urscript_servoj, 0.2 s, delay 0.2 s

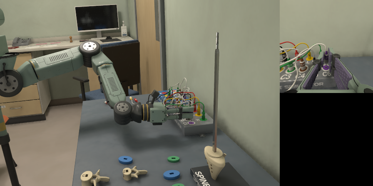R joints -24 103 120 106 1 -73 57, 910 -200 849, 99 -9 -6, -8 -100 1, 11. Torso joints 568. Base. Camera 608 -1082 1221, 13 94 -30, 99 -16 -6
servoj([-0.4117, 1.7973, 2.0861, 1.8476, 0.0100, -1.2751, 1.0000])
rq_move(232)
set_torso([0.568])
set_base([0.000, 0.000, 0.0000])

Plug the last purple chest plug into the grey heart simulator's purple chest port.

servoj([-0.4011, 1.7860, 2.1095, 1.8368, 0.0252, -1.2794, 0.9806])
rq_move(255)
set_base([0.000, 0.000, 0.0002])
